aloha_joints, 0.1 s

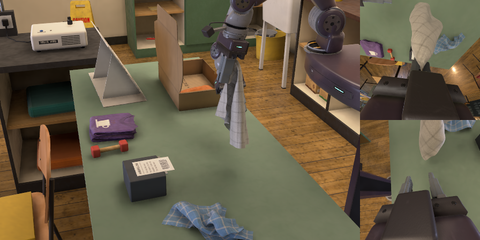R joints 12 27 53 79 61 54 -155, 414 -106 153, -1 72 -69, 100 1 0, 45. L joints -20 26 9 87 -6 47 -154, 517 36 337, 21 0 -98, -3 100 -1, 6. Torso joints 812. Base. Camera 924 1137 815, -22 -86 -47, -97 25 -1
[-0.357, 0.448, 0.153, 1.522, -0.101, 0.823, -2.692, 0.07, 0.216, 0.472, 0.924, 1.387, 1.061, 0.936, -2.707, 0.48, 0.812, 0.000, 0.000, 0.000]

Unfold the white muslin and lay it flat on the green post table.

[-0.358, 0.450, 0.152, 1.519, -0.101, 0.826, -2.691, 0.02, 0.216, 0.472, 0.924, 1.387, 1.061, 0.936, -2.707, 0.48, 0.812, 0.000, 0.000, 0.000]
